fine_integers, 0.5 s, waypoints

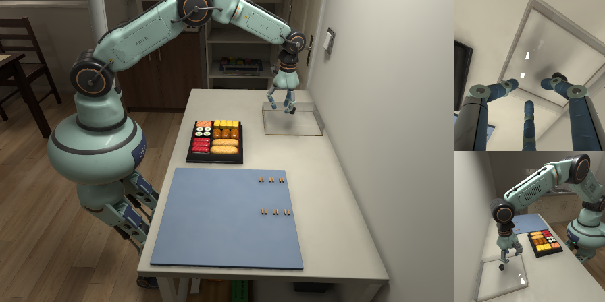R 613 148 98, -1 0 -100, 100 -4 -1, 44, tips 0 -30 146, 26 15 146, -26 15 147. Base. Camera 424 -834 641, -2 79 -62, 100 3 0
61263,14825,9782,-22678,-21684,170,4401,0,-2979,14627,2624,1528,14619,-2606,1456,14680,0,0,0

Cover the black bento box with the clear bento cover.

66212,18332,9455,-22149,-22308,17,4378,0,-2989,14627,2615,1484,14668,-2612,1459,14674,-49,29,-1
